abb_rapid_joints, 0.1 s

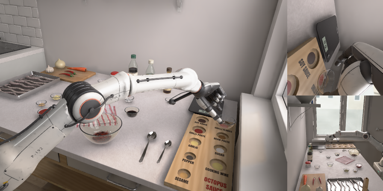R joints 26 49 48 -20 32 -53, 855 -456 71, 13 -70 -70, 98 18 1, 61, tips 21 10 177, 21 123 178, 9 62 105, -14 58 92, -31 56 82. Torso joints 285. Base. Camera -87 -526 568, 81 40 -44, 46 -88 5
MoveAbsJ [26.5,48.8,47.7,-19.9,32.2,-53.1], vmax, fine, tool0;
g_MoveTo 61.3;
Set_thumb [21.2,9.6,176.7];
Set_index [21.5,122.8,178.0];
Set_middle [9.2,61.6,105.2];
Set_ring [-13.9,58.1,91.9];
Set_little [-30.7,55.6,81.8];
Set_torso [285.2];
Set_base [0.0,0.0,0.0];

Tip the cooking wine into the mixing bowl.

MoveAbsJ [22.7,42.4,57.2,-26.5,29.7,-43.8], vmax, fine, tool0;
g_MoveTo 55.3;
Set_thumb [21.3,15.3,176.7];
Set_index [21.5,117.6,178.0];
Set_middle [9.2,61.6,103.8];
Set_ring [-13.9,57.5,92.0];
Set_little [-29.7,55.6,83.5];
